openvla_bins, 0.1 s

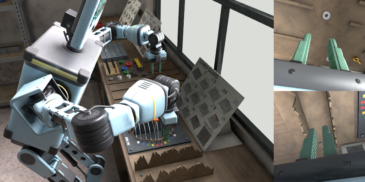R 106 164 1015, 4 85 52, -23 -50 84, 13. L 114 -120 1630, 3 86 52, 97 -14 19, 33. Base. Camera 868, -4 -85 -52

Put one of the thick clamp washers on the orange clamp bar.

128 128 128 128 128 128 30 129 135 142 128 128 128 75 128 128 128
